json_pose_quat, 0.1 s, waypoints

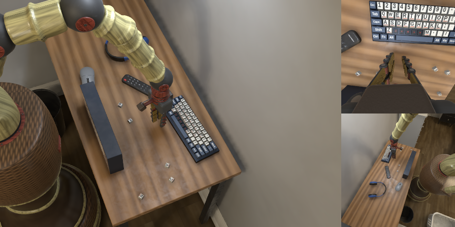R 584 80 63, 1 0 -100, 47 -88 1, 24. Base. Camera 456 -691 1401, 11 51 -85, 99 -13 5
{"arm": {"position": [0.584, 0.080, 0.063], "rotation": [0.002, 0.971, 0.240, 0.007], "gripper": 0.024}, "base": [0.000, 0.000, 0.000]}

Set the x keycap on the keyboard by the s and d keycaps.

{"arm": {"position": [0.504, 0.105, 0.063], "rotation": [-0.001, 0.972, 0.234, 0.003]}, "base": [0.001, 0.001, 0.000]}
